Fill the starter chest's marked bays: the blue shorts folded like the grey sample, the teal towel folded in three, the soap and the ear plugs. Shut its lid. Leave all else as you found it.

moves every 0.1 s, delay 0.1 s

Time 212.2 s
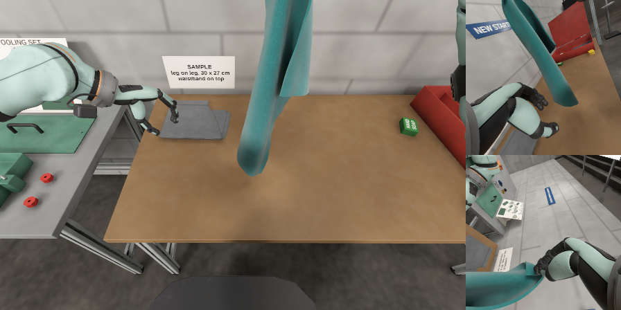C551 R525506359499582557417467546000t511539603i517537603m503545606e588533309 L468577336534594491432518429036t513485604i518437605m504436605e382549277 E500549

L516485497495488490500
L516486497495488491500
L516485498496488491500
L517486498496488490500
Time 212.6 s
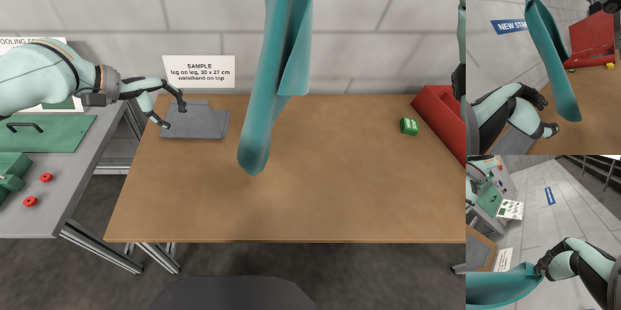C551 R525506358499582557417467546000t511539603i517537603m503545606e588533309 L475571336548587492449521416036t513485604i518436605m503436606e382547278 E500549

L518486498495488490500
L518487498495488490500
L519488498496488491500
L519487498496488491500
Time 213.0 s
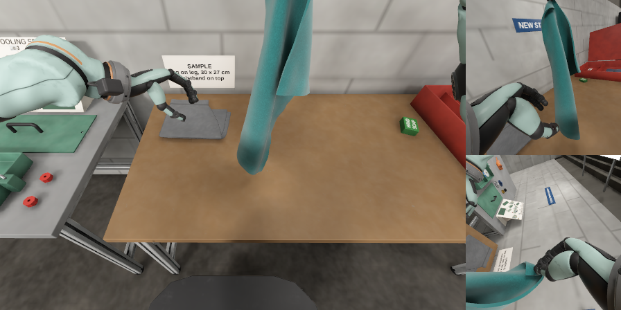C551 R525506358499582557417467546000t511539603i517537603m503545606e588533309 L483565336562579496469521407036t513485604i518436605m503436606e385547282 E500549

L520487498495487490500
L522488499495487490500
L523488500495488490500
L525488501495488490500
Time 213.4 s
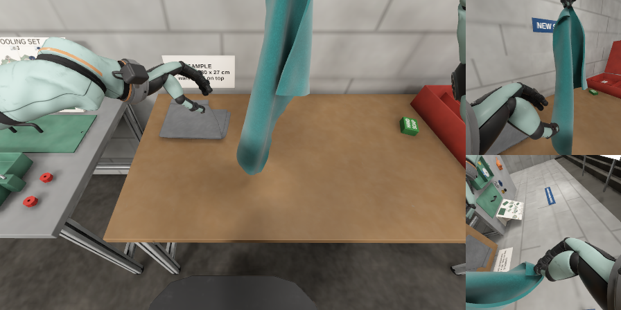C551 R525506358499582557417467546000t511539603i517537603m503545606e588533309 L493560336572569504490516402036t513485604i518436605m503436606e390550289 E500549

L526488502496488490500
L527489502496488490500
L529490502495487490500
L530490502495487491500
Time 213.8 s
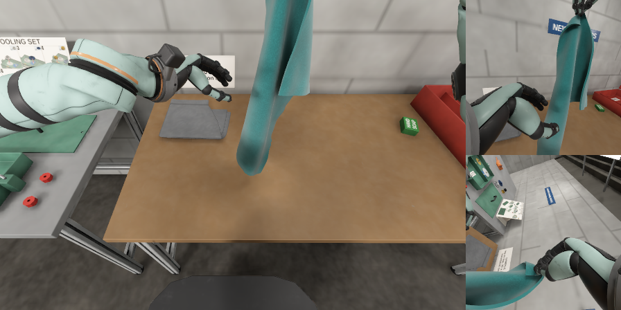C551 R525506358499582557417467546000t511539603i517537603m503545606e588533309 L504555338581558513510509401036t513485604i518436605m503436606e403553299 E500549

L527491502497489492500
L523492502497491493500
L517494501497493494500
R499498498 L512495501499495496500
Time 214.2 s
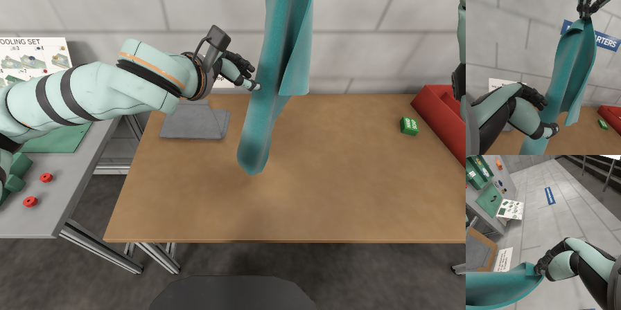C551 R525506358499582557418467546000t511539603i517537603m503545606e587533309 L515552340584549523526501403036t513485604i518436605m503436606e415554307 E500549

L506497500
hold
hold
hold
hold
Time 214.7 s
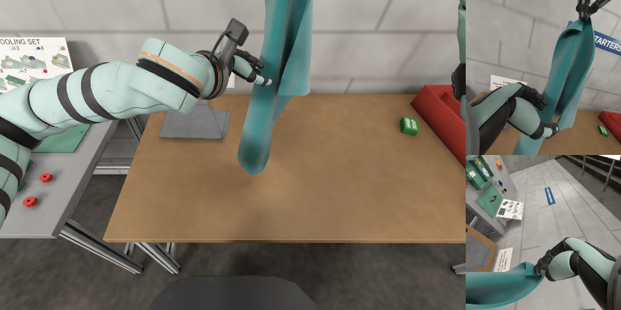C551 R525506358499582557418467546000t511539603i517537603m503545606e587533309 L518551341584547525529500404036t513485604i518436605m503436606e418554308 E500549

hold
L499499498
hold
L499498499
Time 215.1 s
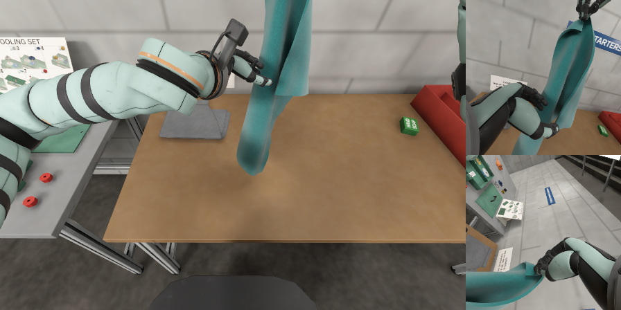C551 R525506358499582557418467546000t511539603i517537603m503545606e587533309 L518551340584547525529500404036t513485604i518436605m503436606e417554307 E500549

hold
hold
hold
hold
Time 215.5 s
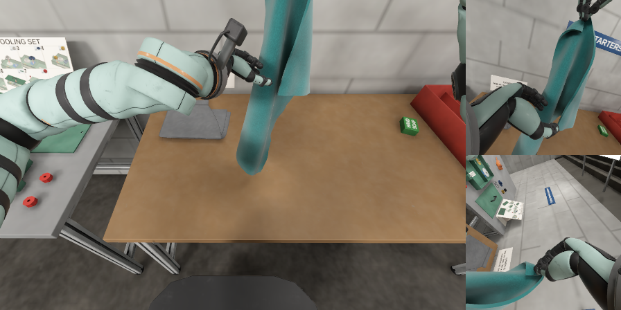C551 R525506358499582557418467546000t511539603i517537603m503545606e587533309 L517551341584547525529500404036t513485604i518436605m503436606e417554307 E500549

hold
hold
hold
hold
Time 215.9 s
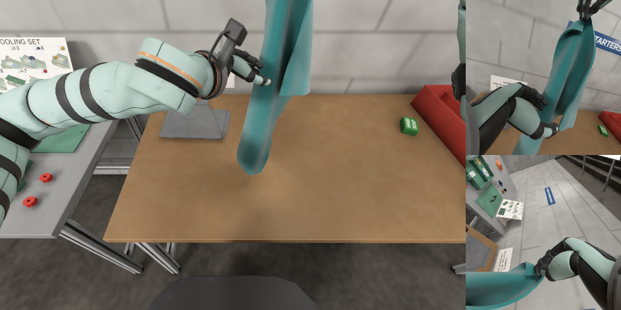C551 R525506358499582557418467546000t511539603i517537603m503545606e587533309 L517551341584547525529500404036t513485604i518436605m503436606e417554307 E500549

hold
hold
L502500499
L505501500
L508502501
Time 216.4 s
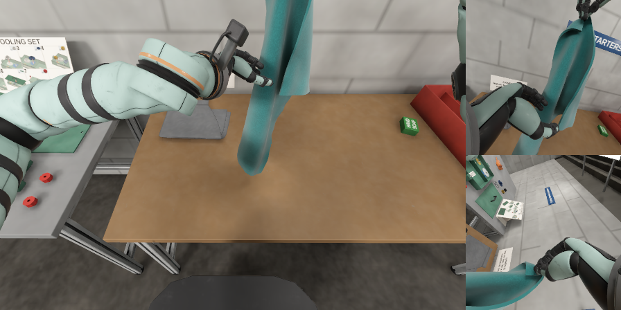C551 R525506358499582557418467546000t511539603i517537603m503545606e587533309 L519552341584547525529500404036t513485604i518436605m503436606e418554308 E500549

L509503501e511512502
L511504501e514516502
L512505502e514515502
L511505502e514513502
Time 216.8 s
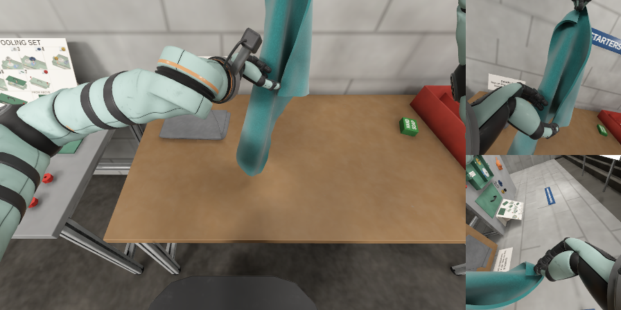C551 R525506359499582557418467546000t511539603i517537603m503545606e587534309 L523555342584547525529500404036t513485604i518436605m503436606e424560309 E500549

L511505502e514514501
L512504502e515515500
L512504502e514513500
L510504501e512512500
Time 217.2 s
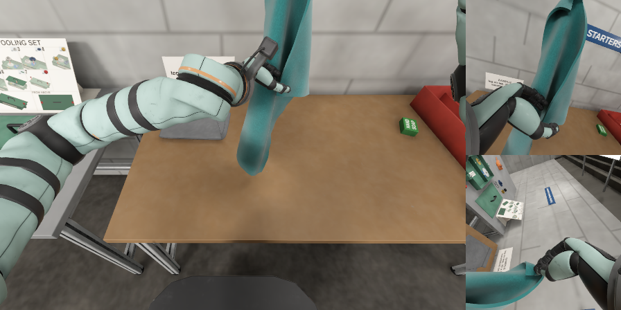C551 R525506359499582557418467546000t511539603i517537603m503545606e588534309 L529557344584547525529500404036t513485604i518436605m503436606e430566310 E500549

L508503501e511511499
L506501501e509511498
L504500500e507510498
L501500499
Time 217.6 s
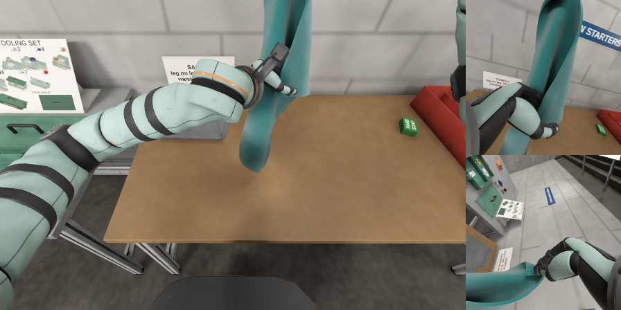C551 R525506359499582557418467546000t511539603i517537603m503545606e587534309 L532559345584547525529500404036t513485604i518436605m503436606e435571309 E500549

hold
hold
hold
Lt500498500i500502500m500503499
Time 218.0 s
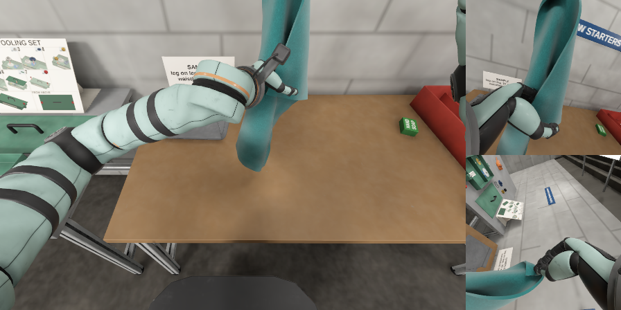C551 R525506359499582557418467546000t511539603i517537603m503545606e588534309 L532559345584547525529500404036t513485604i518436605m503436606e435571309 E500549

Lt500495500i500504500m500506499
Li500504500
Lt500496500i500504500m500505500
Lt500497500i500504500m500504500
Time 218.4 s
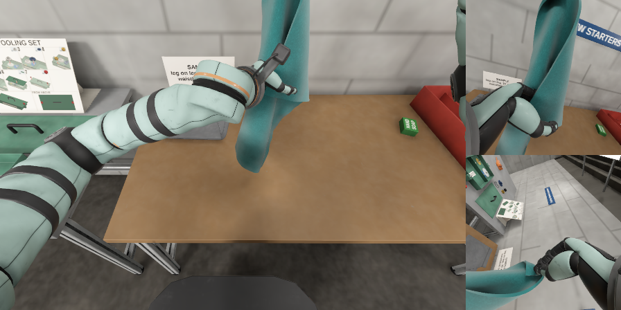C551 R525506359499582557418467546000t511539603i517537603m503545606e587534309 L532559345584547525529500404027t513481604i518441605m503442605e435571309 E500549

Lt500497500i500504500m500504500
Lt500497500i500504500m500504500
Lt500497500i500504500m500504500
Lt500497500i500504500m500504500
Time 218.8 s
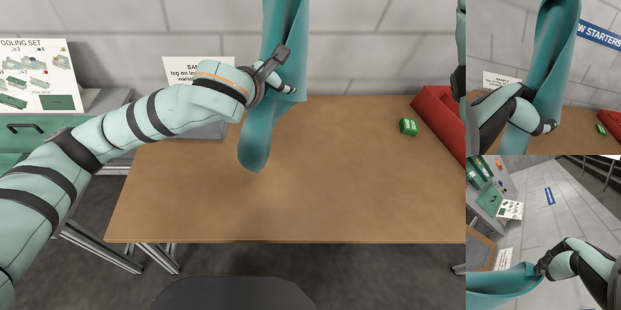C551 R525506359499582557418467546000t511539603i517537603m503545606e587534309 L532559345584547525529500404020t513478604i518445605m503446605e435571309 E500549

Lt500497500i500504500m500504500
Lt500496500i500504500m500504500
Li500504500m500504500
Lt500496500i500504500m500504500
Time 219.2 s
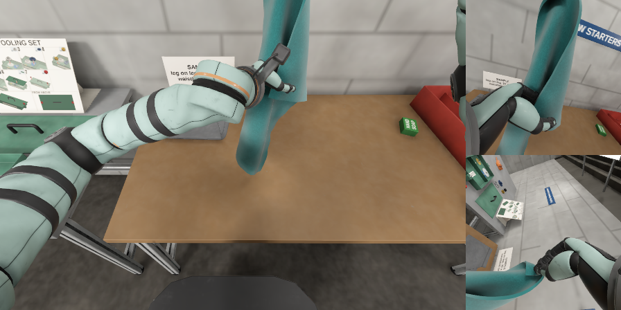C551 R525506359499582557418467546000t511539603i517537603m503545606e587534309 L532559345584547525529500404010t513474604i518450605m503451605e435571309 E500549

Lt499496500i500505500m500504500
Lt499496500i500505500m500505500
Lt500496500i500505500m500505500
Lt500496500i500505499m500505500
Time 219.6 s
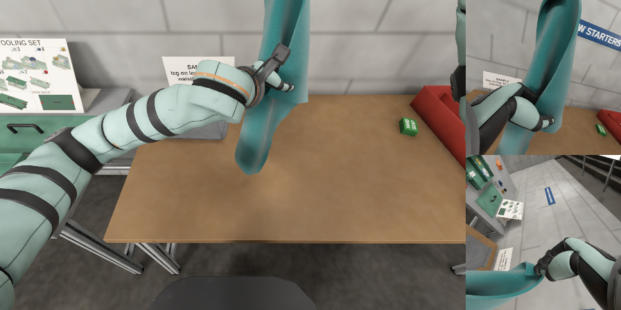C551 R525506359499582557418467546000t511539603i517537603m503545606e587534309 L532559345584547525529500404003t513471605i518455606m503456605e435571309 E500549

Lt500494500i500506499m500505500
Lt500496499i500506498m500505499
Lt500498499m500505499
Lt501482494i498511496m501507497
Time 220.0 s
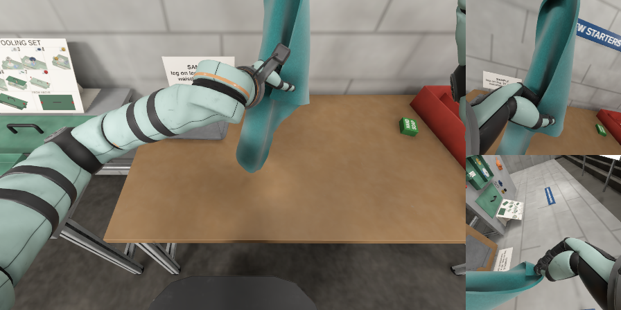C551 R525506359499582557418467546000t511539603i517537603m503545606e587534309 L532559345584547525529500404002t513473606i519457606m503459606e435571309 E500549

Lt504467485i497519491m502511494
Lt506456474i496527484m502514490
Li497527483m502514490
Lt507456473
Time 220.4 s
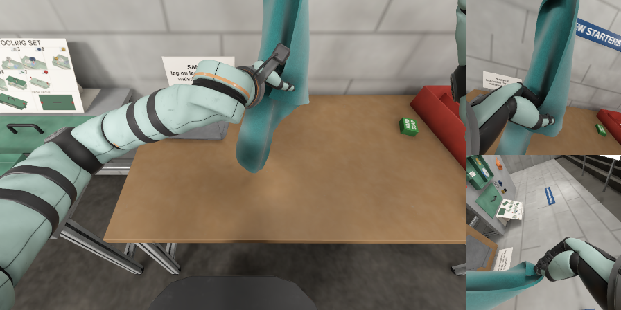C551 R525506359499582557418467546000t511539603i517537603m503545606e587534309 L532559345584547525529500404000t513471605i518458606m503461605e435571309 E500549

Lm502514491
hold
hold
Li496528483
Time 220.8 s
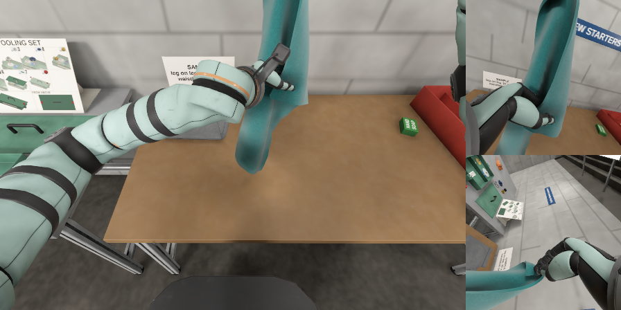C551 R525506359499582557418467546000t511539603i517537603m503545606e587534309 L532559345584547525529500404000t513470605i518457606m503460606e435571309 E500549

hold
hold
hold
hold
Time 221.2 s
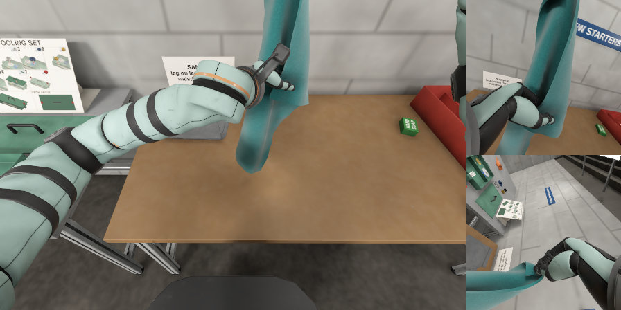C551 R525506359499582557418467546000t511539603i517537603m503545606e587534309 L532559345584547525529500404000t513470605i518457606m503460606e435571309 E500549

hold
hold
hold
hold
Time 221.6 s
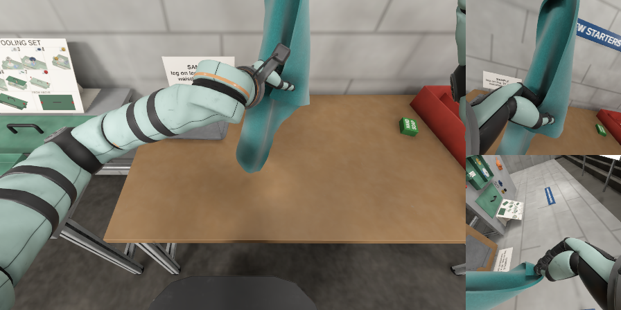C551 R525506359499582557418467546000t511539603i517537603m503545606e587534309 L532559345584547525529500404000t513470605i518457606m503460606e435571309 E500549

hold
hold
hold
hold
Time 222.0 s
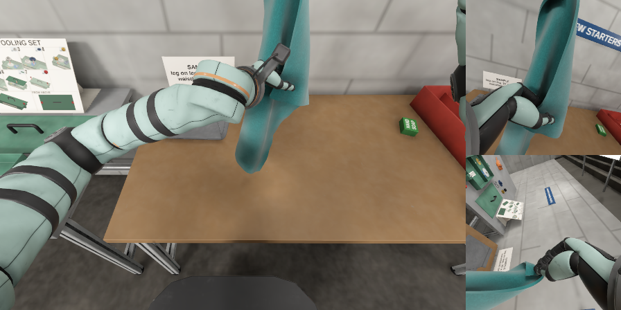C551 R525506359499582557418467546000t511539603i517537603m503545606e587534309 L532559345584547525529500404000t513470605i518457606m503460606e435571309 E500549

hold
hold
hold
hold
